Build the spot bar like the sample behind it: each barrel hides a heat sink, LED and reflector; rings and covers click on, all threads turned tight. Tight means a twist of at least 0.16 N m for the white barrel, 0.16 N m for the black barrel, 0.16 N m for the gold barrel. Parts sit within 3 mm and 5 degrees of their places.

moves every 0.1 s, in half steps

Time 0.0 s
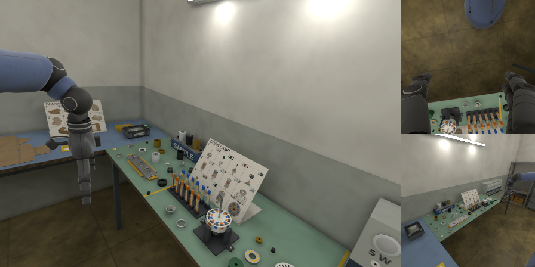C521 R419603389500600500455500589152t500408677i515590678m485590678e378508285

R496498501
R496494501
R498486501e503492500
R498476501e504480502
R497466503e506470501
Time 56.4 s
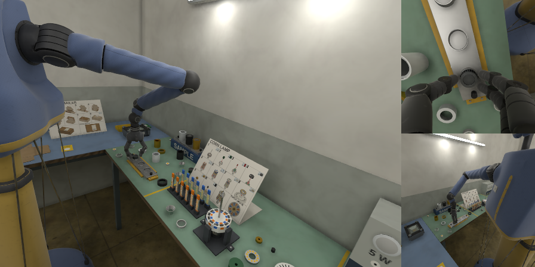C521 R406668564500600500406500465042t500467676i515532678m485532678e489531517

R531446490500504500500
R560446485500508500500
R583452479500512500500
R596462476500514500500
R602476476500516500500
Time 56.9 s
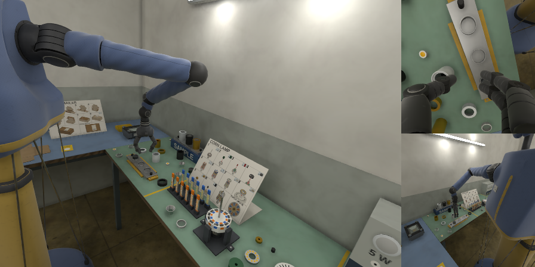C521 R426657560500600500404500474050t500463676i515536678m485535678e496519499

R605488474500516500500
R605498474500516500500
R605504474500516500500
R605508474502514499500
R605512474502514499500
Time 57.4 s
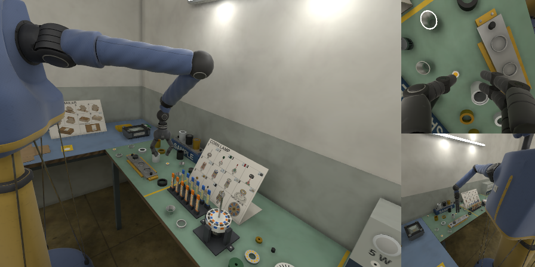C521 R455658553500600500401500488050t500463676i515536678m485535678e501507479

R605512474502516499500
R607514473499516498500
R605512474499514498500
R605514474502514499500
R601512475502516499500
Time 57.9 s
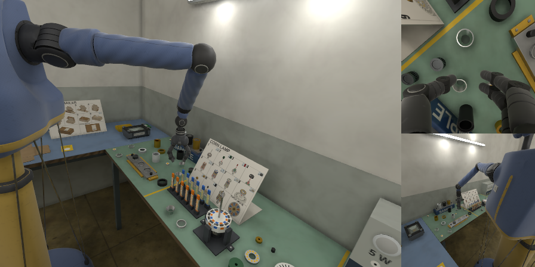C521 R484663547500600500400500502050t500463676i515536678m485536678e501501470

R596512476502514499500e502504477
R579512480502512499500e500510484
R571512483502510499500e501508492
R553510486500508497500
R531508490
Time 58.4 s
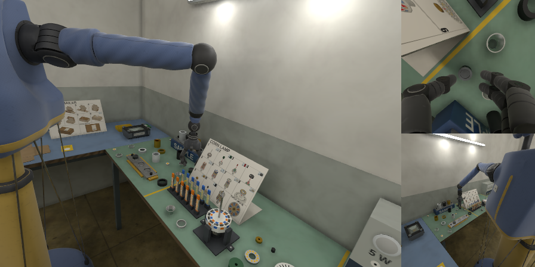C521 R503667543500600500401500512050t500463676i515536678m485536678e501501466

R515510493500502500500
R505510496
hold
hold
hold
hold
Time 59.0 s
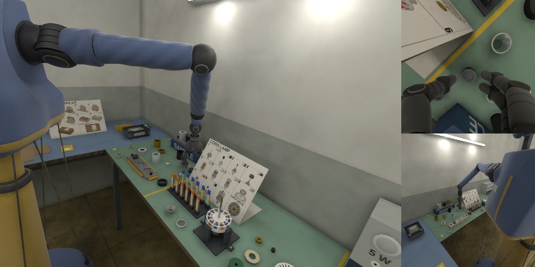C521 R505669543500600500401500512050t500463676i515536678m485536678e501501467

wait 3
R499508498
R497520500
R497524500
R498522501
R500516497
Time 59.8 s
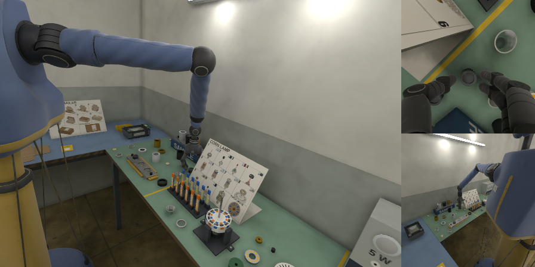C521 R504674543500600500401500512050t500463676i515536678m485536678e501504470

R499510496
R497504497
hold
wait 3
Rt500504500i500495500m500495500
hold
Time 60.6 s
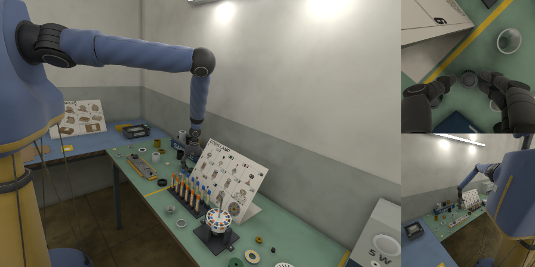C521 R505676543500600500401500512048t500464676i515535678m485535678e501504471

Rt500504500i500495500m500495500
Rt500504500i500495500m500495500
Rt500504500i500495500m500495500
Rt500504500i500495500m500495500
Rt500504500i500495500m500495500
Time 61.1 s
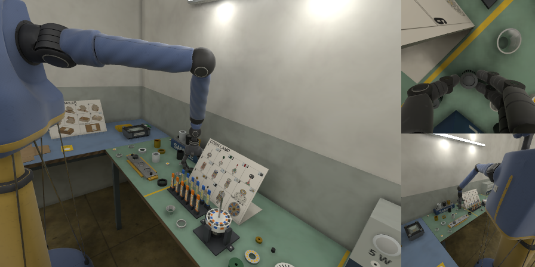C521 R505676543500600500401500512033t500471676i515526678m485526678e501504471

Rt500504500i500495500m500495500
Rt500501500i500499500m500499500
Rt500505498i500496498m500496498
Rt500510497i500492497m500493497
Rt500511496i500491497m500492497
Rt500511497m500492498
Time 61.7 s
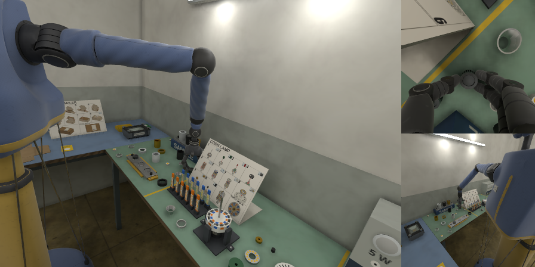C521 R505676543500600500401500512029t500473676i515525678m485524677e501505471

hold
hold
R493482498
R484466500
R461456503
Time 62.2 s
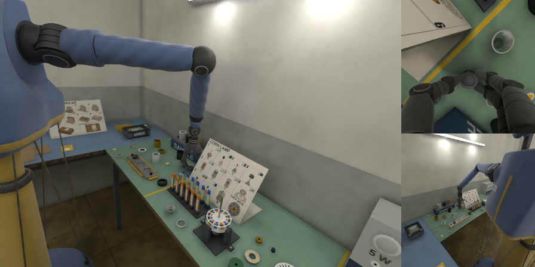C521 R502672543500600500401500512029t500473676i515525678m485524678e501503470

R438454506499502498500
R418460510
R405466513500502500500
R398474511501504502500
R396478512
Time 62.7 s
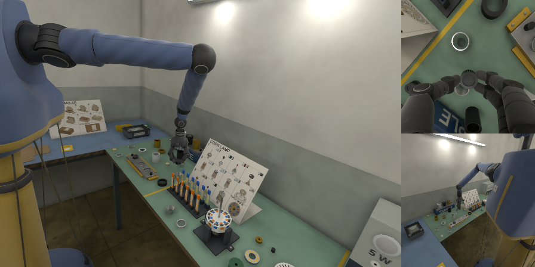C521 R479663546500600501401500515029t500473676i515525678m485524678e501501468

R394484512498502501500
R395488513498502501500
R396492512500502500500
R394492512500502500500
R394494512500502500500
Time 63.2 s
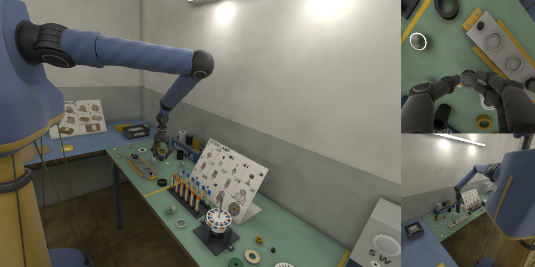C521 R450661550501600500401501516029t500473676i515525678m485524678e501507477

R396500512498504501500
R402504513
R411508511
R425510506501502502500e488528551
R438510504
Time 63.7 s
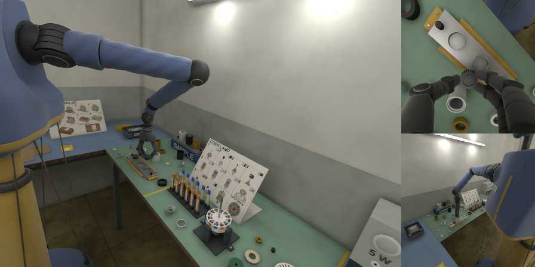C521 R428663552500600500402500519029t500473676i515525678m485524678e498517492

R453508505
R464510501
R482508500
R492508499
hold
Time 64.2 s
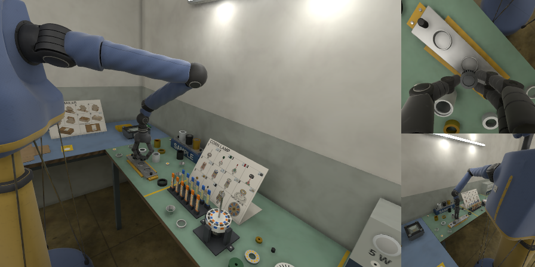C521 R421666553500600500402500519029t500473676i515525678m485524678e496521499

hold
hold
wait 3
R496498488
R491498476
R492500471
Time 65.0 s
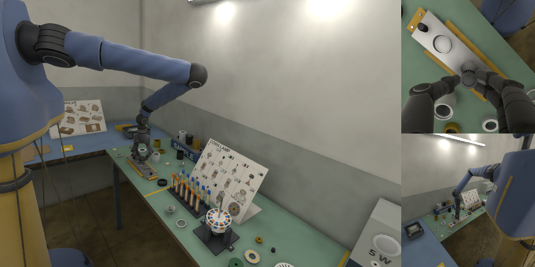C521 R420667550500600500402500519029t500473676i515525678m485524678e496521498

R491502474
R493506482
R496510488
R498512494
R497512497
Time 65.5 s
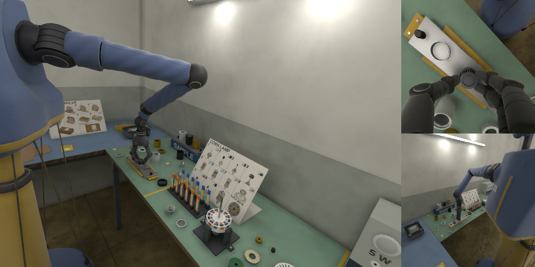C521 R420670547500600500402500519029t500473676i515525678m485524678e496521498

R499510498
R499508498
hold
hold
hold
